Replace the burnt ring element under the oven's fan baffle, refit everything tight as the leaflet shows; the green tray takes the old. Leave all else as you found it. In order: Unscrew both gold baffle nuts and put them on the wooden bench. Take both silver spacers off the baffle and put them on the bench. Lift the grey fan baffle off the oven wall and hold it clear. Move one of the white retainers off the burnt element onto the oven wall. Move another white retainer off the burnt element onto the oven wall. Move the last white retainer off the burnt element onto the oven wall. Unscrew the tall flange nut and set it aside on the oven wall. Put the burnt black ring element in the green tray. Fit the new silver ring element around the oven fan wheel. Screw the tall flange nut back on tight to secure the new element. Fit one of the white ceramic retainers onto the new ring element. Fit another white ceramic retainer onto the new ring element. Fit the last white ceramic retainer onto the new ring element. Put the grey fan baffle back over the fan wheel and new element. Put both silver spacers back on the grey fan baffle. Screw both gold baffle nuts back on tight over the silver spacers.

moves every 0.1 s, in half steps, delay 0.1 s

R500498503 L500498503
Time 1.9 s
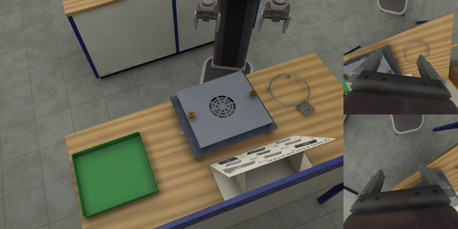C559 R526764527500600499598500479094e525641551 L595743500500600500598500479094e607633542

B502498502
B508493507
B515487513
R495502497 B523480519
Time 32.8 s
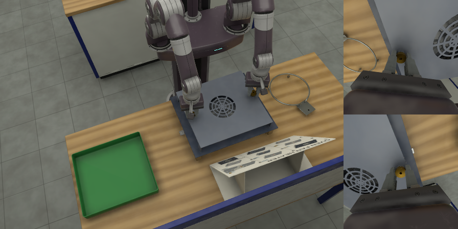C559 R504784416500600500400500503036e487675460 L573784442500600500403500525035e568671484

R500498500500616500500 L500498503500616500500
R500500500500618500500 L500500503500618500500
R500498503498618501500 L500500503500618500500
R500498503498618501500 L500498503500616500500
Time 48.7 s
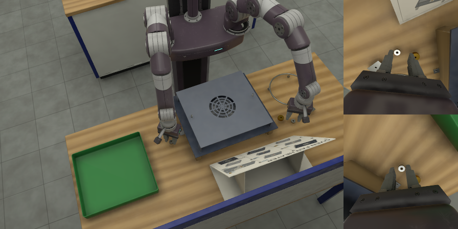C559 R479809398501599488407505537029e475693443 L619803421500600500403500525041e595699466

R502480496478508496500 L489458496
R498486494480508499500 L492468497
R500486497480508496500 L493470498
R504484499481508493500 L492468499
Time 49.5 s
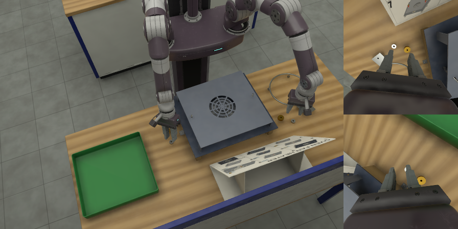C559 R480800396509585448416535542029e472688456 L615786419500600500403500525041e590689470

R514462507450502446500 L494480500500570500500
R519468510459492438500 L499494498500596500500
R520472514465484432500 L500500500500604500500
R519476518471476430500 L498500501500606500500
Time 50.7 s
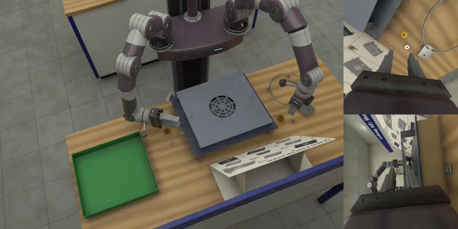C559 R489787411598490485509599494029e440728440 L614784419500600500581500559041e590687470

R505504536504428510500 L500498500501604502500
R502504530502440517500 L501498502500604500500
R503502521500458516500 L501498504500604500500
R501500513499476508500 L501498504500574500500
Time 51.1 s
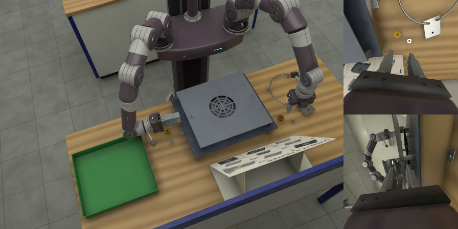C559 R490788418596499529501600500029e445730434 L614784419500600500599500483041e590687470

L500498503500534500500
hold
hold
hold
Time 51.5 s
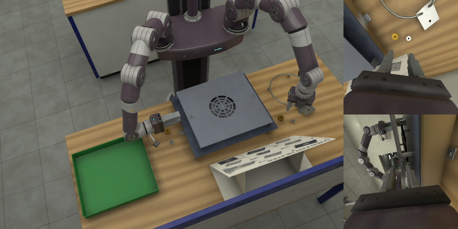C559 R490788418594500533500600500029e446730434 L614784419500600500595500469041e590687470

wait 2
R501498502500500500492 L501498502500508500500
R510498505 L501498502500544500500
R521498511 L500498503500582500500
R537498518 L500498503498600501500
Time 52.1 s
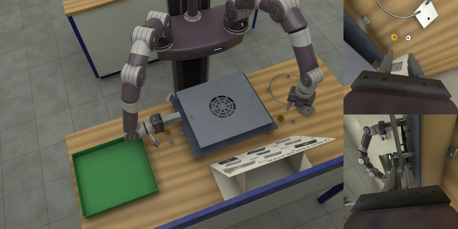C559 R491789419594500533500600500021e447729434 L615784419500600500585500447041e590687470

R550498520 L500498503498604501500
R558498524 L501498502500606500500
R557498522 L501498502500604500500
R543498518 L500500503500604500500
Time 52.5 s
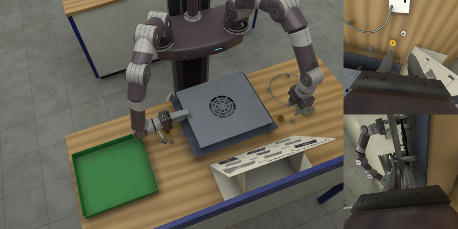C559 R503788423594500533500600500021e455726433 L615784419500600500521500402041e590687470

R527498513 L498500501500596500500
R512498508 L498498501498558501500
R503498503 L500496503497520500500
hold
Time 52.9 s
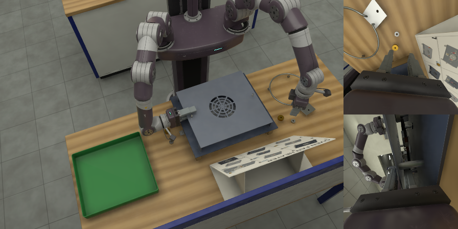C559 R508788425594500533500600500021e457725433 L615784419500600500466500406041e590687470

L498498501
R500498503500500500478
hold
hold
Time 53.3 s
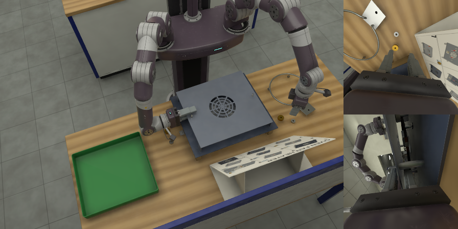C559 R508788425594500533500600500007e457725433 L614784419500600500465500406041e590687470

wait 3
R500496500500500497500
R500492500502500493500
R500488503502500490500
R500478503502500490500
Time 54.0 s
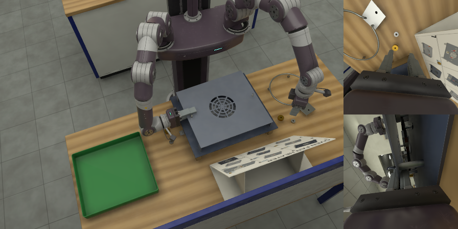C559 R508788425594499533501600501007e457726433 L614784419500600500466500406041e590687470

R500468503
R500458503
R500448503
R500430503502504493500
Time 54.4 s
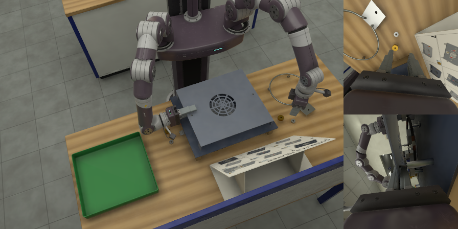C559 R508782425594498533502600501008e457719434 L614784419500600500466500406041e590687470

R493418501500510494500
R469422501499522493500 L500498503500500500500
R443436502501536492500
R420458503501544492500
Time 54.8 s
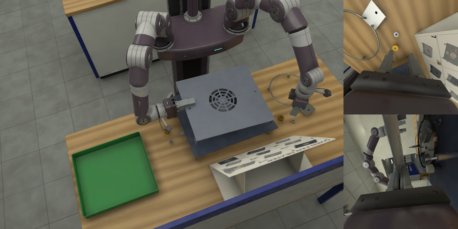C559 R504766425598498518502600500008e451702442 L615784419500600500466500406041e590687470

R405480504499544493500
R399492503499544493500
R401496502499546493500
R398496499496548493500
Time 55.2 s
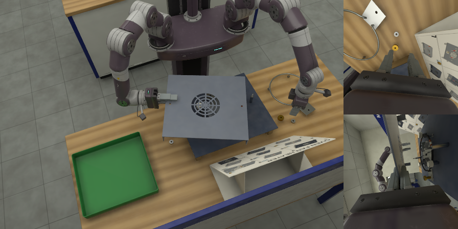C559 R483763425598498481502600500008e433698454 L614784419500600500466500406041e590687470

R398496496495546494500
R396496490496546495500
R396496487496546495500
R393496484496546495500
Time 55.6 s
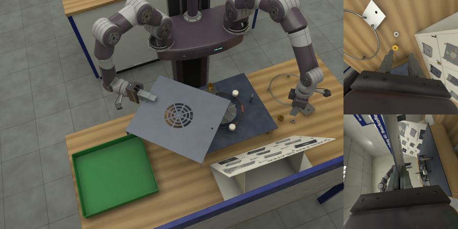C559 R459763423584497446502600498008e421698467 L614784419500600500466500406041e590687470

R392496480495546494500
R391494479493548495500
R392494480495548497500
R398494480495544497500
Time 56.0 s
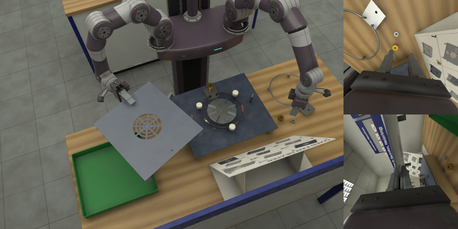C559 R438764419562497422502600498008e415699474 L614784419500600500466500406041e590687470

R409494484493540498500
R434494489494528500500
R459494493494518500500
R482494497
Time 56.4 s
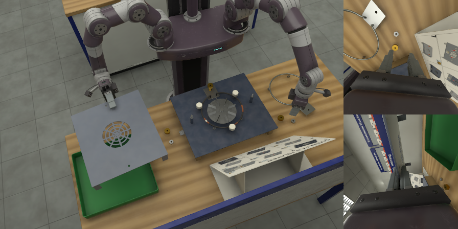C559 R418764415535497406502600498008e413699478 L614784419500600500466500406041e590687470

hold
hold
R500494503490502498500
hold
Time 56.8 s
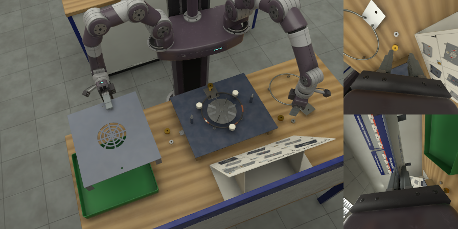C559 R416764415533497406501600497008e412699478 L614784419500600500466500406041e590687470

R503494503490500498500
hold
hold
hold
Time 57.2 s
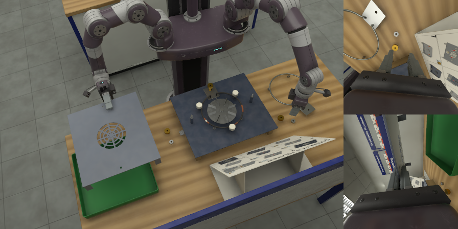C559 R416764415533495406502600495008e412700478 L614784419500600500466500406041e590687470

hold
R503490503492500499500
R504490505
hold
R503492503
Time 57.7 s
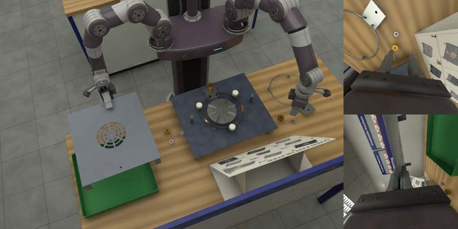C559 R416763415533494406502600494008e412700478 L614784419500600500466500406041e590687470

hold
hold
L486496512
L466494522
L440490534
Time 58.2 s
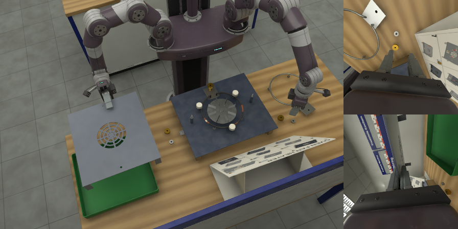C559 R416763415533494406502600494008e412700478 L613784420500600500466500406041e589686471

L418488543
L409488548
L407488549
L407488549
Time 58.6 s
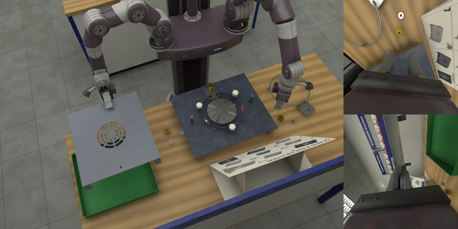C559 R416763415533494406502600494008e412700478 L594782429501600499466499406041e577676478

L406486550
L407486552
L404490552
L406500550
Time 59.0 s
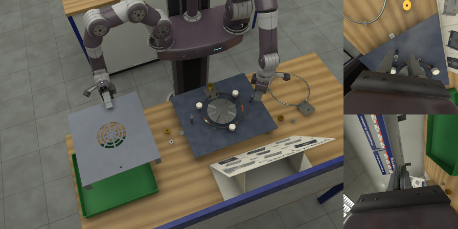C559 R416763415533494406502600494008e412700478 L573779440501600499466500406041e566669486

L415510545
L437534537
L460552524
L482550513
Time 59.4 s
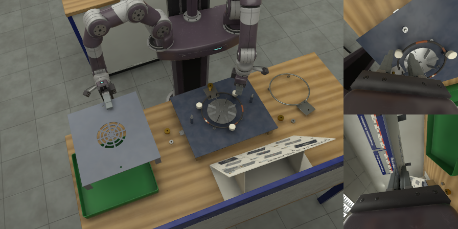C559 R416763415533494406502600494008e412700478 L557784449501600500466500406041e559670486

L494540505
L501526502
L503516503
hold
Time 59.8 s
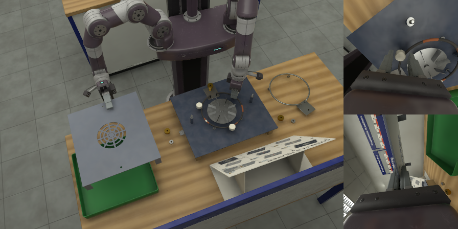C559 R416763415533494406502600494008e412700478 L555792449500600500466500406041e558674482

hold
L501498502500500500500
hold
L503500503500500500460
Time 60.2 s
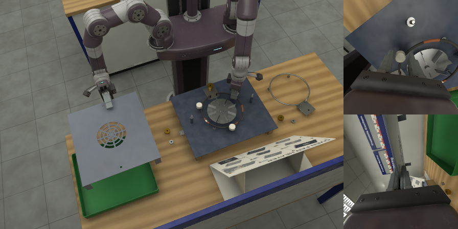C559 R416763415533494406502600494008e412700478 L555793449500600500466500406041e558675482

hold
L501498504
hold
L500496500
L500490500
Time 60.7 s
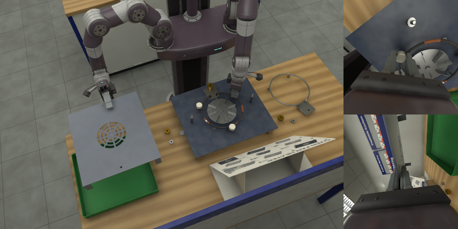C559 R416763415533494406502600494008e412700478 L555793450500600500466500406027e558675482

L502480499
L511466488
L523462472
L542478450
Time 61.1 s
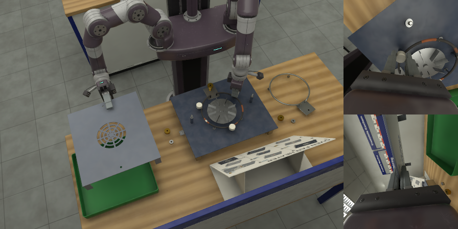C559 R416763415533494406502600494008e412700478 L556789448500600500466500406027e559672484

L558502430
L563522423
L556536430
L539548453
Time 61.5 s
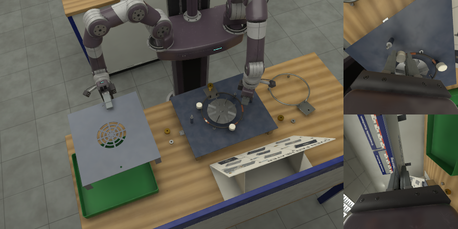C559 R416763415533494406502600494008e412700478 L568790432500600501466501406027e566680473

L521552479
L509540495
L503522503
L501508504
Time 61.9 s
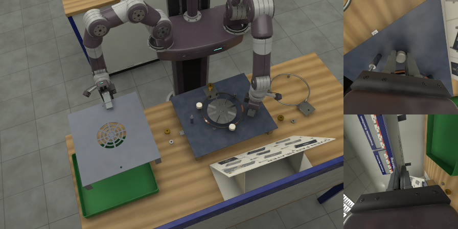C559 R416763415533494406502600494008e412700478 L572799427500600500466500406027e568687468

hold
hold
L501502502500500500515
hold
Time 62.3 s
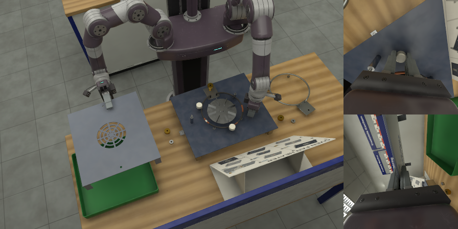C559 R416763415533494406502600494008e412700478 L572799427500600500466500406027e568687468

L501500504
hold
L501492504
L501482502
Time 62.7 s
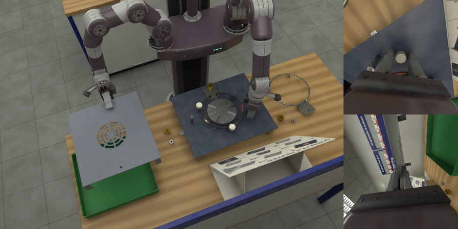C559 R416763415533494406502600494008e412700478 L572800427500600500466500406042e568687468

L497466497
L488444489
L469440474
L445454452
